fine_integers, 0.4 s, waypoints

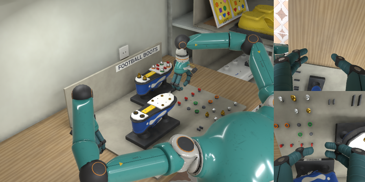R 547 -111 154, 0 0 -100, -28 96 0, 26, tips 0 -22 130, 12 21 131, -12 21 131. L 349 458 177, 0 -1 -100, 91 41 0, 62, tips 0 40 145, 12 -39 146, -12 -39 147. Base. Camera -741 850 1076, 76 -42 -50, -51 -86 -5
54667,-11068,15448,4437,-31073,41,2563,0,-2216,12971,1152,2061,13078,-1151,2053,13106,34925,45765,17690,17069,26257,-117,6230,0,4039,14510,1152,-3908,14636,-1151,-3894,14660,0,0,0

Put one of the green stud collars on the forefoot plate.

56518,-19975,8622,4432,-31060,91,2571,0,-2229,12969,1151,1985,13062,-1152,1977,13090,34924,45756,17695,17075,26264,-107,6283,0,4065,14511,1151,-3944,14639,-1152,-3930,14663,20,-18,-1
